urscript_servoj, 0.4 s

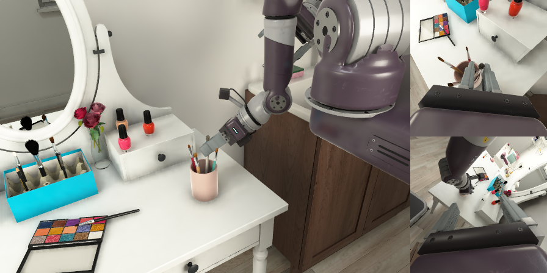R joints -4 38 3 116 -104 -63 151, 411 26 350, -7 86 -50, 55 45 70, 94. L joints -17 34 68 82 -112 52 -11, 402 253 126, 45 62 -64, 67 -71 -22, 21. Torso joints 815. Camera -242 614 585, 76 -42 -50, -50 -86 -4
servoj([-0.0628, 0.6659, 0.0548, 2.0245, -1.8065, -1.0937, 2.6437]) # right
rq_move(0) # right
servoj([-0.3007, 0.5937, 1.1951, 1.4280, -1.9584, 0.9033, -0.1961]) # left
rq_move(197) # left
set_torso([0.815])

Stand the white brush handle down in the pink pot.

servoj([-0.3182, 0.5701, 1.1927, 1.4523, -1.9395, 0.9009, -0.1987]) # left
rq_move(177) # left
